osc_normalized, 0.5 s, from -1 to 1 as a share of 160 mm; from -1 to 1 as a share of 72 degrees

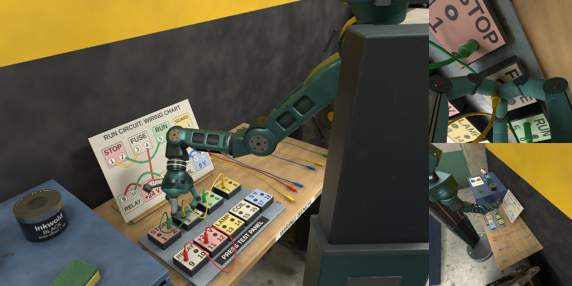R 157 453 54, -7 -4 -100, 98 -18 -6, 6, tips 0 -13 137, 6 4 135, -12 7 137. Base. Camera -655 310 757, 87 3 -48, 1 -100 -4

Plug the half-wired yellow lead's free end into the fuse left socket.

[0.000, 0.000, 0.000, 0.000, 0.000, 0.000, 0.74, 0.000, -0.073, 0.030, 0.088, 0.051, 0.045, -0.085, 0.050, 0.046, 0.000, 0.000, 0.000]
